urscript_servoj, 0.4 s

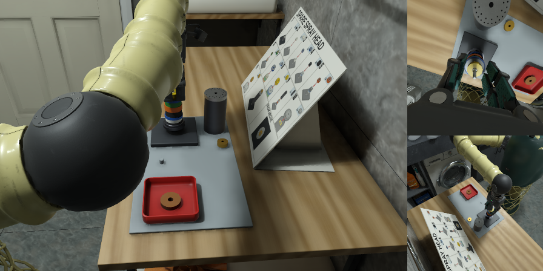R joints 110 5 91 88 -70 -93 -101, 643 242 140, 0 1 -100, 9 -100 -1, 43. Torso joints 424. Camera 644 -502 540, 8 80 -59, 100 -9 2
servoj([1.9172, 0.0899, 1.5947, 1.5423, -1.2249, -1.6254, -1.7656])
rq_move(157)
set_torso([0.424])

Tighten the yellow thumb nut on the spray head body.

servoj([1.8823, 0.0866, 1.6332, 1.5416, -1.2570, -1.6602, -2.2817])
set_torso([0.425])
